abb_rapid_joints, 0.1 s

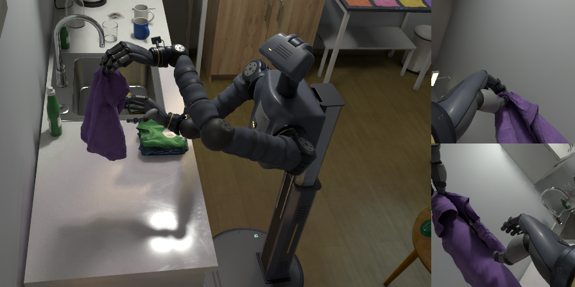R joints 41 2 -50 112 -60 -83 122, 590 -33 352, 97 25 2, 23 -90 37, 57, tips 15 14 125, 21 84 126, 4 86 125, -13 85 122, -27 87 109. L joints 117 11 -83 85 19 -91 76, 655 12 565, 84 20 -51, -49 -11 -86, 0, tips 16 -44 122, 21 -58 125, 4 -56 124, -13 -52 121, -28 -54 109. Torso joints 755. Base. Camera 697 1313 1434, -23 -71 -66, -97 21 11
T_ROB_R: MoveAbsJ [40.7,2.2,-49.9,112.3,-59.6,-83.4,122.3], vmax, fine, tool0;
T_ROB_R: g_MoveTo 56.6;
T_ROB_R: Set_thumb [15.1,13.6,124.7];
T_ROB_R: Set_index [21.1,84.0,125.6];
T_ROB_R: Set_middle [3.9,86.4,125.4];
T_ROB_R: Set_ring [-12.6,85.2,121.9];
T_ROB_R: Set_little [-27.4,86.8,109.3];
T_ROB_L: MoveAbsJ [116.6,10.9,-82.8,85.3,18.7,-90.7,76.5], vmax, fine, tool0;
T_ROB_L: g_MoveTo 0.0;
T_ROB_L: Set_thumb [16.2,-43.6,121.8];
T_ROB_L: Set_index [21.1,-58.2,125.5];
T_ROB_L: Set_middle [3.9,-56.0,124.2];
T_ROB_L: Set_ring [-12.6,-52.3,121.2];
T_ROB_L: Set_little [-28.0,-53.9,109.2];
Set_torso [754.5];
Set_base [0.0,0.0,0.0];

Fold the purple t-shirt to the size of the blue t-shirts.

T_ROB_R: MoveAbsJ [41.7,1.1,-49.6,112.0,-59.2,-83.8,121.1], vmax, fine, tool0;
T_ROB_R: g_MoveTo 57.5;
T_ROB_R: Set_thumb [15.1,10.6,124.8];
T_ROB_R: Set_index [21.1,83.5,125.6];
T_ROB_R: Set_middle [3.9,83.4,125.4];
T_ROB_R: Set_ring [-12.6,83.3,121.9];
T_ROB_R: Set_little [-27.5,85.9,109.2];
T_ROB_L: MoveAbsJ [117.9,11.0,-83.4,85.5,19.4,-90.6,76.8], vmax, fine, tool0;
T_ROB_L: Set_thumb [17.9,-58.2,115.7];
T_ROB_L: Set_index [20.6,-45.1,120.6];
T_ROB_L: Set_middle [4.2,-52.4,122.5];
T_ROB_L: Set_ring [-12.6,-52.2,121.2];
T_ROB_L: Set_little [-27.9,-53.9,109.2];
Set_torso [753.1];
